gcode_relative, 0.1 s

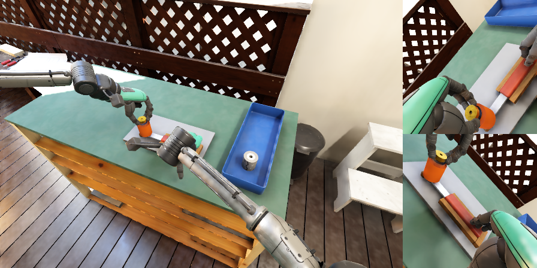R 494 165 47, 1 1 -100, 87 49 2, 96, tips 15 -12 123, 21 106 124, 4 107 125, -13 107 122, -28 104 102. L 518 356 96, -1 1 -100, -99 15 1, 20, tips 15 -29 124, 23 -64 125, 5 -65 125, -10 -42 56, -22 -42 51. Base. Camera 235 -81 541, 56 38 -74, 56 -83 -1

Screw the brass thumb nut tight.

T2 G91 G1 X0.1 Y-0.6 Z0.0 A-0.1 B-0.1 C-7.6 S5.4
